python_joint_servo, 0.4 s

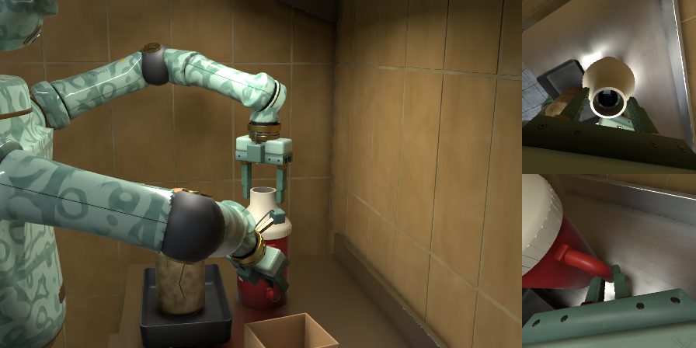R joints 83 16 -103 90 -154 52 45, 558 43 76, 53 41 -74, 61 -80 0, 15. L joints 120 21 -120 78 144 -91 124, 547 139 237, 0 1 -100, 76 -65 -1, 68. Torso joints 362. Base. Camera 303 -997 534, 20 96 -21, 98 -20 1
right.servo_j([1.446, 0.287, -1.793, 1.567, -2.680, 0.916, 0.790])
right.gripper.move(0.015)
left.servo_j([2.100, 0.361, -2.098, 1.359, 2.515, -1.590, 2.169])
left.gripper.move(0.068)
torso.move(0.362)
base.move(0.000, 0.000, 0.000)

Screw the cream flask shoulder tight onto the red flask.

right.servo_j([1.448, 0.287, -1.795, 1.568, -2.677, 0.917, 0.785])
right.gripper.move(0.000)
left.servo_j([2.100, 0.363, -2.096, 1.365, 2.512, -1.588, 2.163])
left.gripper.move(0.028)
